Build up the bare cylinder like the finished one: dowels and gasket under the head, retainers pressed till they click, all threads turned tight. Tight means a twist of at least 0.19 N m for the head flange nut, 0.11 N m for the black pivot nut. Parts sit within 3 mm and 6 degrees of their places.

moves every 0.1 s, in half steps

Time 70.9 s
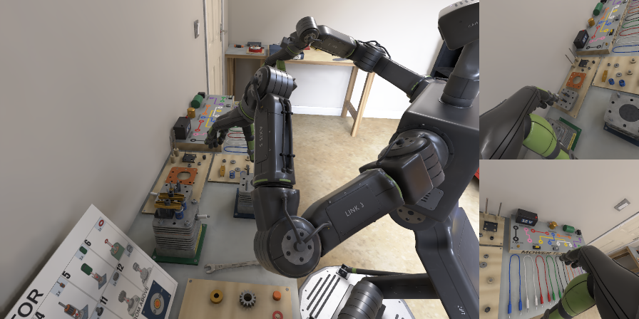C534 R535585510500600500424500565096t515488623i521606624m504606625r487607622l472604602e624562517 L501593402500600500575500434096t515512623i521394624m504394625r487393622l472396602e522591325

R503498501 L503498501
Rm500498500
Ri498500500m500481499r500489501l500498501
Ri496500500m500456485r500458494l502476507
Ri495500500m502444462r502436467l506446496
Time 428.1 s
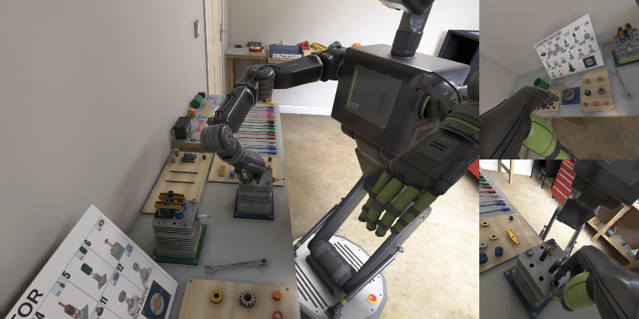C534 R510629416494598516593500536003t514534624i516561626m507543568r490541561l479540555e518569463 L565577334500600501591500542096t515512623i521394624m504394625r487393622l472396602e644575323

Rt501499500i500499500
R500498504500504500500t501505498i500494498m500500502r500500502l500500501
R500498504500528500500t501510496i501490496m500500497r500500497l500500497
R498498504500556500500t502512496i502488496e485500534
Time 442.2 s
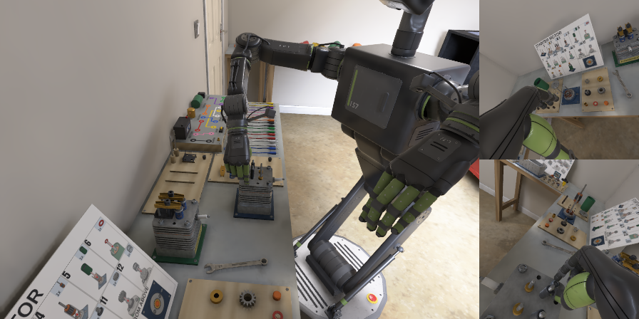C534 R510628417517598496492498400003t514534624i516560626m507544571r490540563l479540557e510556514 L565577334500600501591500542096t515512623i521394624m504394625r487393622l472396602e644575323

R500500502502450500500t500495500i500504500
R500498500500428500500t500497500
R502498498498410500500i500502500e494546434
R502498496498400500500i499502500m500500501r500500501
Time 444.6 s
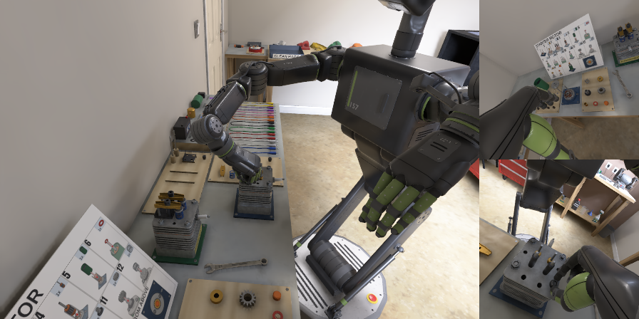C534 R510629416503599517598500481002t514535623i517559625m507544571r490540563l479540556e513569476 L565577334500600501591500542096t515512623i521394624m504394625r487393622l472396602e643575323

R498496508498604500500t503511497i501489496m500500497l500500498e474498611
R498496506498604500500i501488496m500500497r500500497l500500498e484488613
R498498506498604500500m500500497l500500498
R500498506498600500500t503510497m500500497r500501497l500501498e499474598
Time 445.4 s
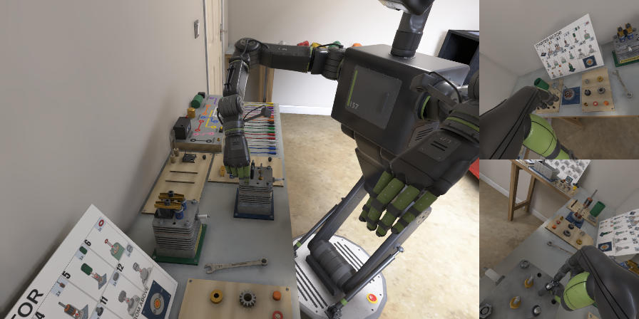C534 R510629417517599498496499400001t515536623i516559625m507545564r490541557l478541552e510557513 L565577334500600501591500542096t515512623i521394624m504394625r487393622l472396602e644575323

R502496504498518500500
Rr500502499
hold
Rt503510497i502490496
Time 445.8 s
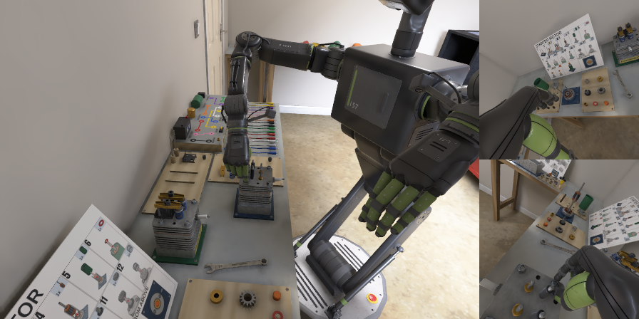C534 R510628417517599496488498401001t515536623i516559625m507545562r490543555l478542550e511554514 L565577334500600501591500542096t515512623i521394624m504394625r487393622l472396602e644575323

R502498502500496500500t501504499i501495499r500499500
R502498502500490500500t500499500i500501500
R502498502500472500500t500497500i499502500
R500498502500450500500t500498500
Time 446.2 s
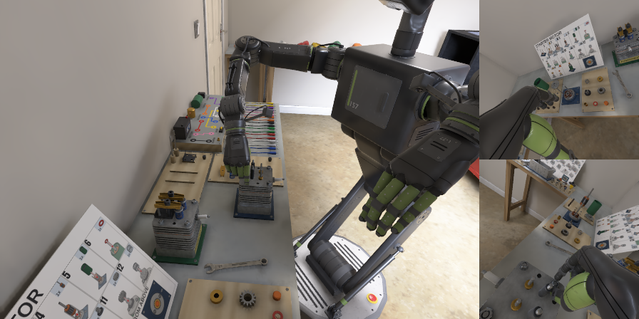C534 R510628417517599499503499400005t514534624i515561625m507545562r490542556l478542550e510558513 L565577334500600501591500542096t515512623i521394624m504394625r487393622l472396602e644575323

R500498500500428500500
R502498498500410500500e494544434
R502498498500402500500
R504498498500396502500
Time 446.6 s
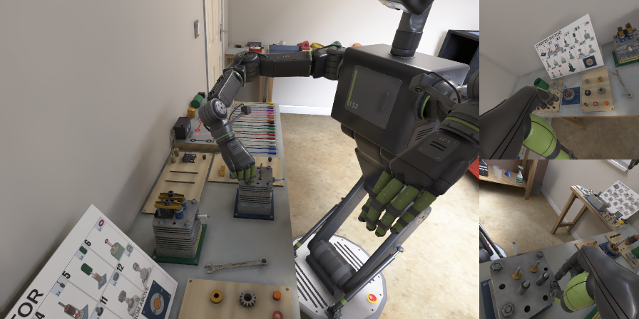C534 R509628416513599510565499424006t514533624i515562625m507545562r490542556l478542550e509568500 L565577334500600501591500542096t515512623i521394624m504394625r487393622l472396602e644575323

R504500500502398502500e510510382
R504498502502398500500m500500502r500499502l500499501
R504496502502398502500t500499500i500501500
R506498502502398502500e537496393
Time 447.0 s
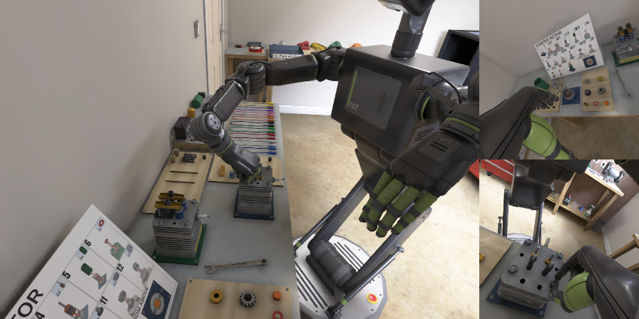C534 R510629416502599516599499490007t514532624i515562625m507545564r490541557l478541551e513570477 L565577334500600501591500542096t515512623i521394624m504394625r487393622l472396602e644576323

R504498504502408502500m500499501l500500501
R502498504502426502500
R500500506502452502500m500500502r500500503l501499503
Rt501499500m499501504r500499504
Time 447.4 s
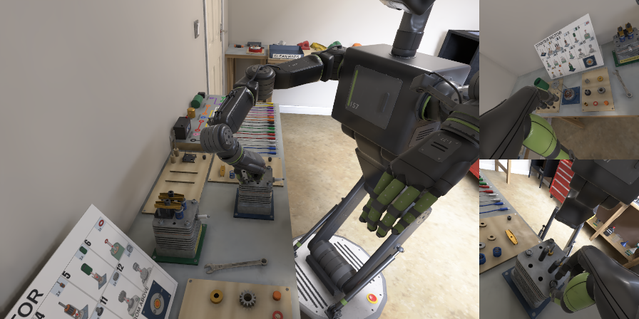C534 R510629416494598516593499536007t514532624i515563625m507545565r490541559l478540553e518569463 L565577334500600501591500542096t515512623i521394624m504394625r487393622l472396602e644575323

Rm499500505
R500498504t501499501i500501500l500500502
Rt500500501i500499500m500499506r500500505l501499505
Rt500503500i500496500m500499505
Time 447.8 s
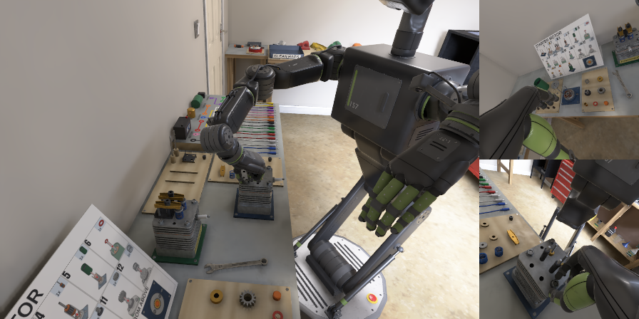C534 R510629416494598517593500536007t515531624i516563625m506544572r490540564l479539557e518569463 L565577334500600501591500542096t515512623i521394624m504394625r487393622l472396602e644575323

Rt500505500
R504498504t500502500i500498500l500500501
R502498504t500504499i500497499
R500498504500518500500t501508497i501492497m500500497r500500497l500501498e498494506
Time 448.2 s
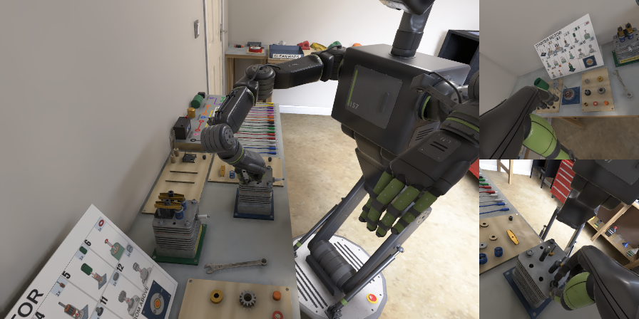C534 R510629416494598517594500534002t515534624i516560625m506543574r490540566l479539559e518569463 L565577334500600501591500542096t515512623i521394624m504394625r487393622l472396602e644575323

R500498502500544500500t501513495i502488495l501500497
R498498504498572500500m500500497l501500497
R498498506498592500500t502512496i502488496m500500497r500500497l501500497
R496496506498600500500m500500497e467502597
